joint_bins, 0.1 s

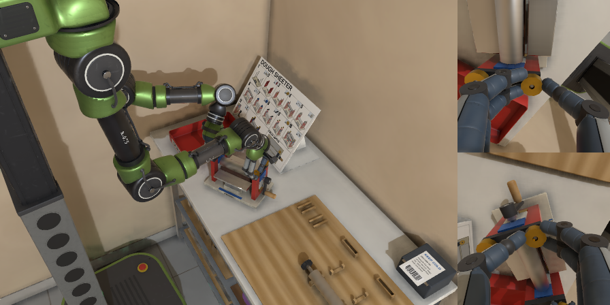R joints -3 2 91 7 -53 169, 546 -183 153, 0 0 -100, -98 -21 -1, 16, tips 0 -17 144, 12 16 145, -12 17 146. L joints -26 20 68 32 -113 54, 469 -25 153, 0 0 -100, -92 -39 0, 17, tips 0 18 145, 12 -16 146, -12 -18 146. Torso joints 830. Base. Camera -94 -996 1223, 39 61 -69, 84 -55 0

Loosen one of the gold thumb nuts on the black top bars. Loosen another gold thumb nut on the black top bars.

132 130 126 151 121 88 3 128 128 128 128 128 128 128 128 128 130 123 135 138 141 152 5 128 128 128 128 128 128 128 128 128 128 128 128 128
